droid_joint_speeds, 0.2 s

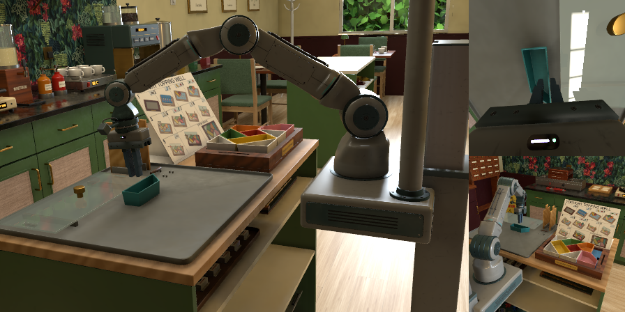R joints -17 51 6 68 -3 67 -69, 642 216 77, -10 -1 -99, 99 1 -10, 13. Torso joints 536. Base. Camera -136 1302 493, 38 -88 -28, -92 -39 -4

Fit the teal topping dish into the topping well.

[-0.02, 0.03, 0.00, 0.00, 0.00, -0.03, 0.02, 0.88, 0.000, 0.000, 0.000, 0.00]
